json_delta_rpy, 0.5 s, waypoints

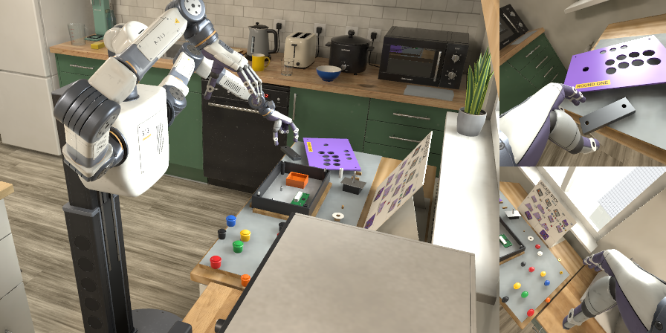R 420 -119 519, 0 0 -100, 97 26 0, 96, tips 15 -12 123, 21 106 124, 4 106 125, -13 107 122, -28 104 102. L 380 685 64, 21 -19 -96, -75 -66 -4, 74, tips 15 -4 125, 23 -92 126, 6 -94 125, -10 -40 66, -22 -39 59. Camera 795 -1181 897, -26 85 -45, 95 30 2

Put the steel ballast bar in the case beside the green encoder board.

{"right": {"position": {"x": 0.4, "y": -0.5, "z": -0.2}}, "left": {"position": {"x": 32.1, "y": -26.0, "z": -3.2}, "rotation": {"roll": 9.8, "pitch": 13.9, "yaw": 0.5}, "grip": 0.56, "thumb": {"thumb_x": -0.1, "thumb_y": -9.2, "thumb_z": -0.2}, "index": {"index_x": 0.0, "index_y": 10.1, "index_z": -0.3}, "middle": {"middle_x": 0.0, "middle_y": 14.3, "middle_z": 0.0}, "ring": {"ring_x": 0.0, "ring_y": 0.0, "ring_z": 0.1}, "little": {"little_x": 0.2, "little_y": 0.0, "little_z": 0.1}}}
